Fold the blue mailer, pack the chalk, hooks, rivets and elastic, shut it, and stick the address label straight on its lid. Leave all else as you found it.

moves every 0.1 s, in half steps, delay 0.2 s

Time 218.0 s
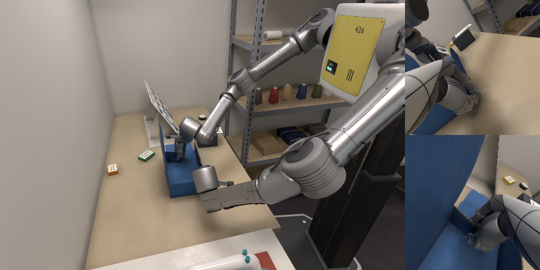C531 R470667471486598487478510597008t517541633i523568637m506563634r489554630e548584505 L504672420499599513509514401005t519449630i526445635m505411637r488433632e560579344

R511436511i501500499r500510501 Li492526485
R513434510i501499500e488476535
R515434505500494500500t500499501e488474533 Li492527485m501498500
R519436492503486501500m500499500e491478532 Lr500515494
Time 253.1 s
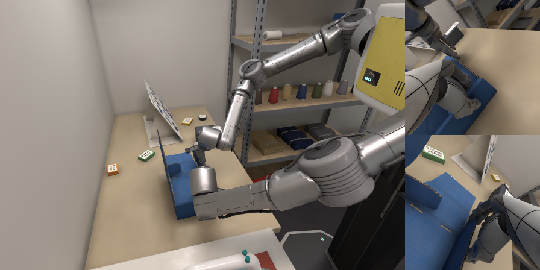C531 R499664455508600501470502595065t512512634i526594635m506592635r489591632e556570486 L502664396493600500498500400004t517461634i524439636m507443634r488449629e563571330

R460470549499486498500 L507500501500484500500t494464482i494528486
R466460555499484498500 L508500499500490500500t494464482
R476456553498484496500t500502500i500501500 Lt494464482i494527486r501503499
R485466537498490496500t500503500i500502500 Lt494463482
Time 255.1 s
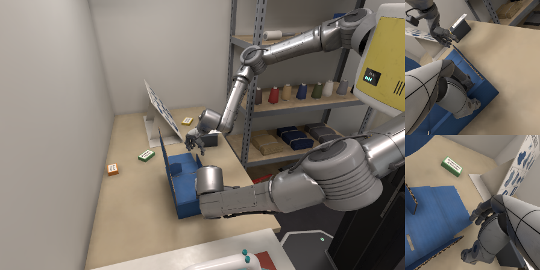C531 R492663478513599504427507568064t512511634i525591635m506591635r489591632e560560509 L503664397493600499510500401004t517461634i525440636m507442635r489447630e563570327

R472498496 L502516495499526498500t505461480i495525488m499509494r500502500
R471496497500502500500 L502516495499530498500t505461480
R474498494501506502500 L502516495498530501500t505461480
R474498494501508502500e488502466 L504518494498530501500t505461480m500508496r500502499
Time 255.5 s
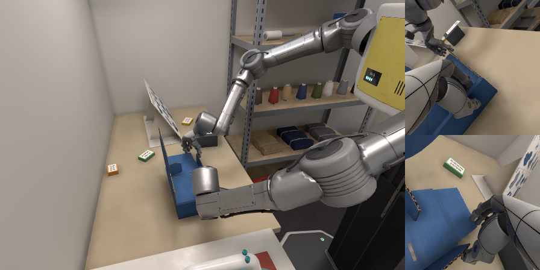C531 R487665477513599504427507569064t512511634i525591635m506591635r489591632e559563504 L503664397493600500496500400003t517461633i525439636m506443634r489448629e563571330

R474496489501506502500 L504518494498526501500t505461480
R475496486501506502500 Lt505462480
R479498480501508502500 Lt505462480
R483496479502508504500 Lt505462480
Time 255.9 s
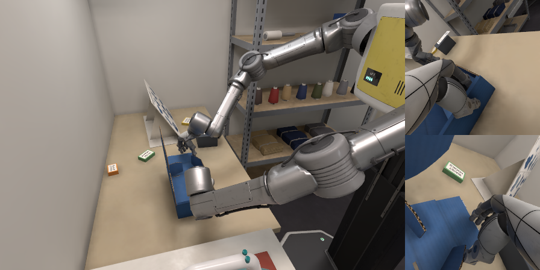C531 R482665476513599504431506572065t512510634i525591635m506591635r489591632e556564498 L503665397493600502480500402004t517460633i524436637m506443634r489450629e563573337

R488496481501506502500 Lt505462480
Lt505462480
Lt505462480
Lt505462480
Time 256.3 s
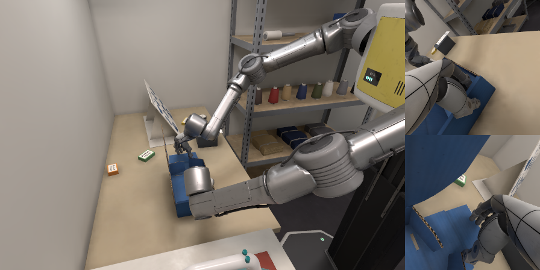C531 R478664472512599503434505575064t512511634i525591635m506591635r489591632e555566491 L503665397493600502479500402004t517460633i524436637m506443634r489450629e563573338

R500500500 Lt505462480
Lt505462480
R503500497501504502500 Lt505462480
R510500487501514502500 Lt505462480
R515500474501524502500 L506516498498502501500t505462480
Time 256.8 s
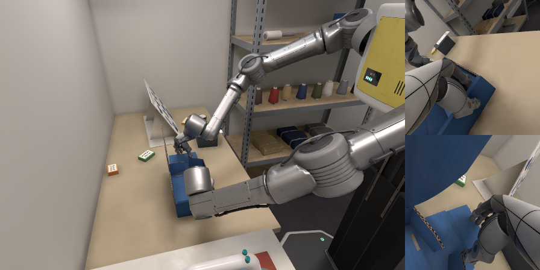C531 R478664472511599503435505576064t512511634i525591635m506591635r489591632e555566491 L503665397493600502479500402004t517460633i524436637m506443634r489450629e563573338

R516500459501524502500 L506516498497490499500t505462480
R514500449503518501500t500498500 L506516498497480499500t505462480
R518498449503516503500 L507516497498476501500t505462480r500501500
R526498453502516504500e497506467 L507516497500474500500t505462480
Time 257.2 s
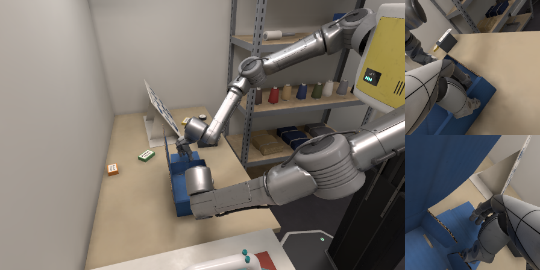C531 R481664466510599502447504585063t512512634i525591635m506591635r489591632e555568487 L503665397493600501486500401003t517460633i525437637m506443634r489448629e563573336

R535500458501514502500e496504476 L507516497500474500500t505462480
R539500464502514499500 L507516497500476500500t505462480
R547500472502510499500 L507516497499486498500t505462480
R539498484t500498500 L507516497t505461480
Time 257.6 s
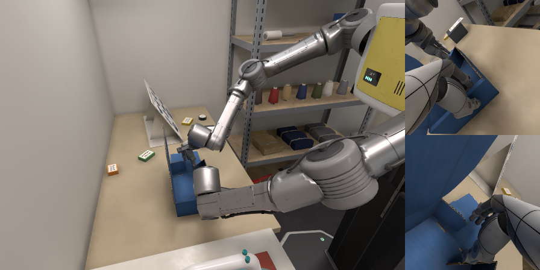C531 R487664456508600502457502590064t512511634i525591635m506591635r489591632e554569481 L503665397493600500506500400003t517460633i526440636m506442634r488445631e563571329

R499494509499498498500 Lt505461480
R460486529499492498500 Lt505461480
R449476540499486498500 L507512497t505461480
R458470545499482498500 L507508497t505461480
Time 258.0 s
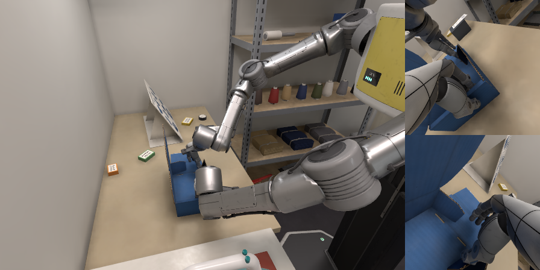C531 R490663455509600502459502591065t512510634i525591635m506591635r489591632e555569483 L503665397493600499510500400003t517461633i526441636m507442634r488444631e563570328

R466460549497482499500t500501500e488462535 L507504497t505461480
R474458543497486499500e492464533 L507500497t505461480
R489472526499492498500 L507500497500498500500t505461480
R499488507 L506500498t505461480
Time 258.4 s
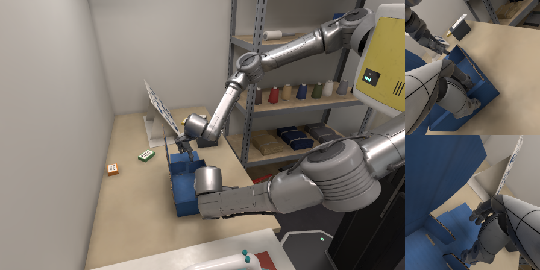C531 R480656465510599502448503585065t512510634i525591635m506591635r489591632e553563488 L503664397493600499509500400003t517461633i526440636m507442634r488444631e563570327

Lt505461480
Lt505461480
Lt505461480
R508490510t500503500i500498500m500498500r500498500 Lt505461480
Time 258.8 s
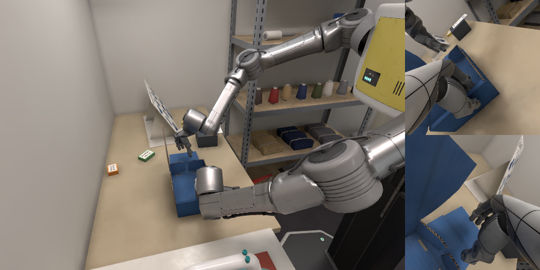C531 R479654467511599502446504584064t512511634i525591635m506591635r489591632e553561492 L503664397493600499510500401003t517461633i526440636m507442634r488444631e563569326

R521464537498504501500t501506500i500494500m500494500r500494500 Lt505461480
R529446566492510501500t501509500i500491500m500491500r500491500 Lt505461480
R524458579485520500500t502510500i500490500m500490500r500490500 L504500498498504501500t505461480
R514478581478528500500t500505500i499497500m500499500r500495500e523478562 L504500498498506501500t505461480
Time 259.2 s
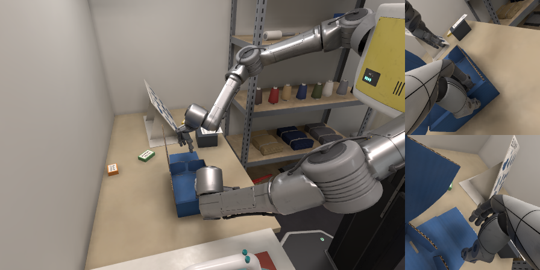C531 R482649472510600501448504585056t513515634i525587635m506587635r489587632e554558497 L503664397493600499510500401003t517461633i526440636m507442634r488444631e563569326

R506492578477530501500t500498500i500499500m500500501r500499500e522486549 L502498499500506500500t505461480
R502494575477530501500t500499500i500497500m500498500r500498500e522494543 L503498497500506500500t505461480
R504494572477530501500t501504500m500495500e522496538 L503498497500508500500t505461480
R504494563480526499500t501517497i499492498m500496498 L503498497500508500500t505461480
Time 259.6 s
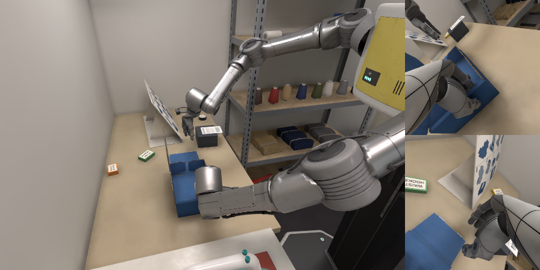C531 R484645489507598483466518592046t513520634i525581636m506582636r489581632e559552514 L503664397493600499506499400003t517461633i526440636m507442634r488445631e563570327

R504496535489514500500t500500501i500499500m501500500 L504498498500506500500t505461480
Rt500498501m500500501 L506498498500506500500t505461480
L503498497t505461480
R503496497m500499500 Lt505461480
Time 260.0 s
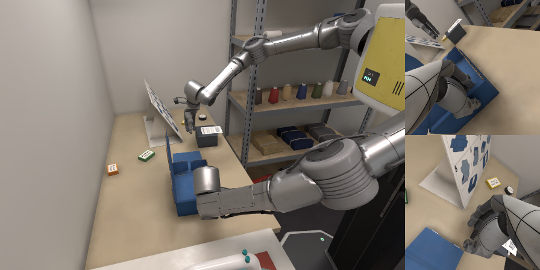C531 R484645499504595471480530593034t515526634i525576635m507578635r489578632e564551521 L503664397493600499501499400003t517461633i526440636m507442634r488445631e563570328

Lt505461480
Lt505461480
Lt505461480
Lt505461480
L505498496t505461480
R503498497 Lt505461480
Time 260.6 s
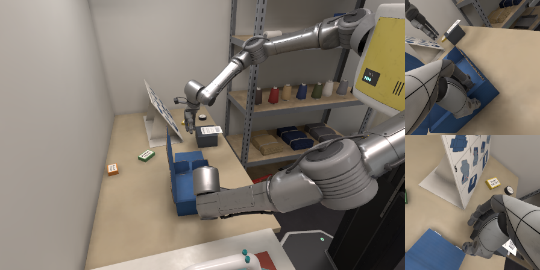C531 R484645499504596471479529593037t514524634i525577635m507577635r489578632e564551522 L503664396493600500500500400003t517461633i526440636m506442634r488445631e563570328

Lt505461480
Lt505461480
Lt505461480
Lt505461480
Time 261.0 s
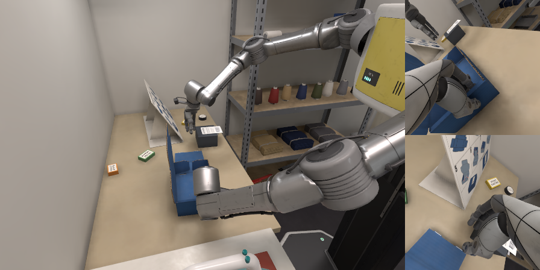C531 R484645499504596471479529593037t514524634i525577635m507577635r489578632e564551521 L503664396493600500500500400003t517461633i526440636m506442634r488445631e563570328

R496518506494500500500 Lt505461480
R484546519486498497500 L503498497t505461480
R480564521481496497500 L503498497502500499500t505461480
R485568517480496499500 L503498492507500501500t505461480
R493572509483498501500 L505498491512500502500t505461480
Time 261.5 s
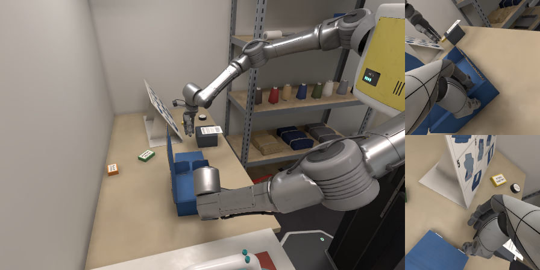C531 R482652502506593464479536591037t514524634i525577635m507577635r489578632e564555519 L503664396493600500500500400003t517461633i526440636m507442634r488445631e563570328

R498570501485500500500 L505498491512500502500t505461480
R503550497 L505498491512502502500t505461480
L505498491512500502500t505461480
R506500498501500502500 L503498492512500502500t505462480m499510494
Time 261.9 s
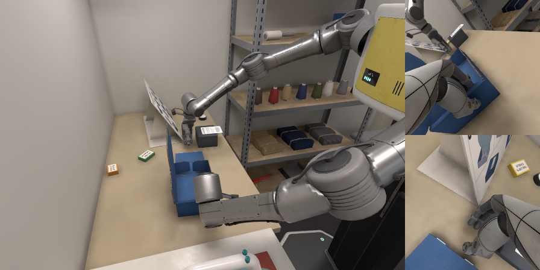C531 R480667503508587452479549585037t514524634i525577635m507577635r489578632e562566508 L504664395492599507500507400003t517460633i526440636m507442635r488444632e566573325

L505498491512500502500t505462480
R507496486 L504498494509500501500t505462480
R509496468 Lt505462480r501507497
R509496458e494496492 Lt505462480
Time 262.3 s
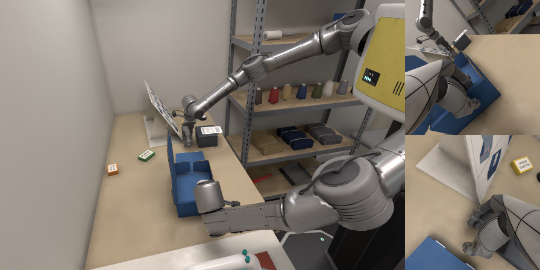C531 R480669503507587452478548585037t514524634i525577635m507577635r489578632e562568506 L504664394491598515499515401003t517460633i526440636m506441635r488443632e569577322

R510496457 Lt505462480i494526487m500511494
R507496469 L502498499497500499500t505462481
R505496487 L502498504491500499500t505462481
L500498506488500498500t505462480
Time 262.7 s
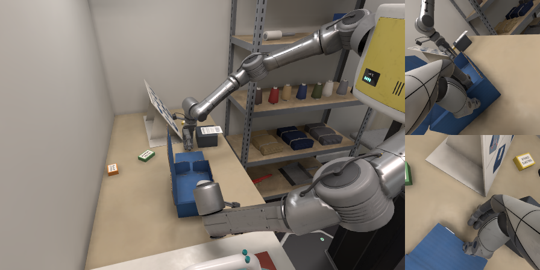C531 R481669494507588452478548585037t514524634i525577635m507577635r489578632e562567507 L504664394491598516499516401003t517460633i526440636m507441635r489443632e569577322

L503498507488500498500t505462480
R503492497 L503498507488500498500t505462480
R506484493499500503500 L503498507488500498500t505462480
R508478493500500504500 L502502506488500498500t505462480
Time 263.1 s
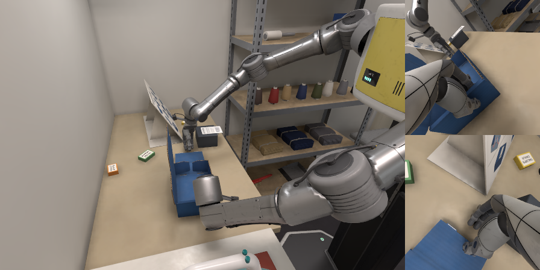C531 R481669494507588452478548585037t514524634i525577635m507577635r489578632e562567507 L504664395492599507500507400003t517460633i526440636m507442635r489444632e566574324

R510478492500500504500 L502510506491500499500t505462480
R507480491 L503510503496500500500t505462480m499510495
R505482491499500503500 Lt505461480r500505498
R503482492499500503500 L502510499t505461480
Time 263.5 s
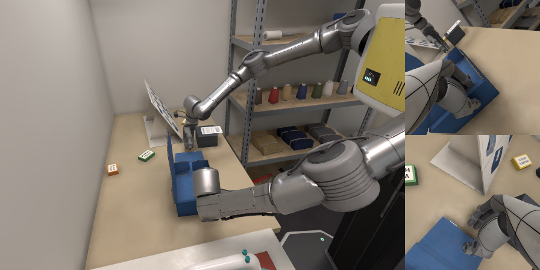C531 R482664492505588452477548585037t514524634i525577635m507577635r489578632e564565512 L503664396493600500500500400003t517461633i526440636m507442634r489445631e564571328

R505482491499500503500 Lt505461480i494525488
R504486494499500503500 Lt505461480
Lt505461480
Lt506461480
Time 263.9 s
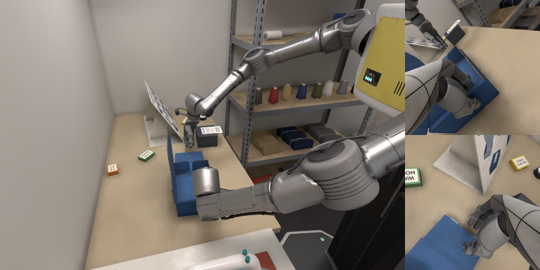C531 R483661490503588452476547585037t514524634i525577635m507577635r489578632e565563515 L503664396493600500500500400003t517461633i526440636m507442634r489445631e564571328

Lt506461480
Lt506461480
Lt506461480
Lt506461480
R499500498 Lt506461480
Lt506461480m499509496
Lt506461480
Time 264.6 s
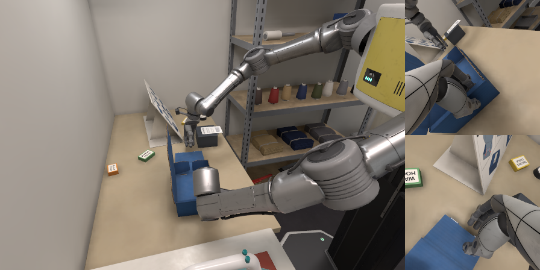C531 R483661490503587451476548584037t514524634i525577635m507577635r489578632e565563516 L503664396493600500500500400003t517461634i526441636m507442634r489445631e564571328

R500498500 Lt506461480
Lt506461479i494525487
R499498507 Lt506461479
R494500526503500497500 Lt506461479
R490502543506500493500 Lt506461480
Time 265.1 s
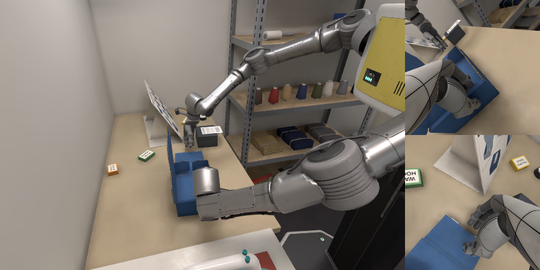C531 R483661490503587451476548584037t514524634i525577635m507577635r489578632e565563516 L503665396493600500500500400003t517461633i525441636m506442634r489445631e564571328

R489508548506500493500 Lt506461480
R491518542 L504510498t506461480
R494534526499500498500 L505508496506500500500t506461480
R499540513497502497500 L506508493512500502500t506461480
